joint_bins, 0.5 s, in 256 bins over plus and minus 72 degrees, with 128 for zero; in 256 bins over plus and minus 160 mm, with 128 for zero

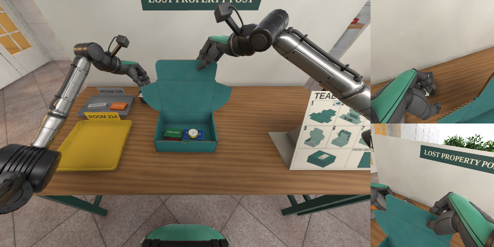R joints 80 44 -57 104 59 -57 58, 606 -51 1084, 19 51 -84, 96 9 27, 1, tips 15 39 125, 21 56 126, 4 54 125, -13 52 121, -28 52 110. L joints 58 30 -23 82 54 -75 29, 660 175 979, 0 -47 -88, -100 1 -1, 32, tips 15 -23 124, 21 -70 126, 4 -70 126, -13 -71 122, -27 -73 109. Torso joints 229. Base. Head 0 39. Camera 147 0 1279, 68 0 -73, 0 -100 0

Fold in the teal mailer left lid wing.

127 129 125 128 126 131 129 0 131 153 112 126 111 118 129 119 124 129 123 126 128 128 128 128 128 128 127 128 128 128 84 128 128 128 128 128 128 128 128 128 128 128 128 128 128 128 128 128 128 128 128 128
